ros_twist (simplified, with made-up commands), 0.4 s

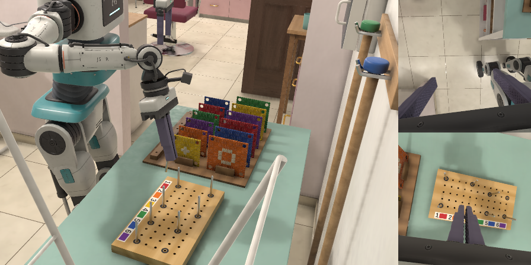R 465 -493 169, 27 -14 -95, -16 -98 10, 5. L 241 350 222, 0 0 -100, 0 -100 0, 128. Base. Camera 668 -1453 775, -12 87 -48, 98 17 6

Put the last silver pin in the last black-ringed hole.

right_twist: {linear: {x: 0.031, y: -0.236, z: -0.028}, angular: {x: 0.03, y: -0.06, z: -0.02}}
right_gripper: {position: 0.000}
left_twist: {linear: {x: 0.000, y: 0.000, z: 0.000}, angular: {x: 0.00, y: 0.00, z: 0.00}}
left_gripper: {position: 0.128}
cmd_vel: {linear: {x: 0.000, y: 0.000}, angular: {z: 0.000}}
